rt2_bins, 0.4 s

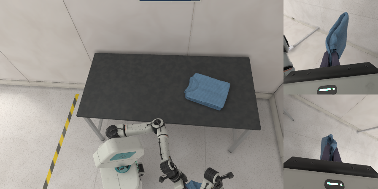R 580 -317 1152, 29 -37 -88, -24 -92 31, 8. L 411 -269 1148, 39 -64 -66, 20 76 -61, 8. Base. Camera 216 -352 2553, 6 51 -86, 96 -27 -9

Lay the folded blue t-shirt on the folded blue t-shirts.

0 128 128 128 128 128 128 246 128 128 128 128 128 128 255 224 128 128
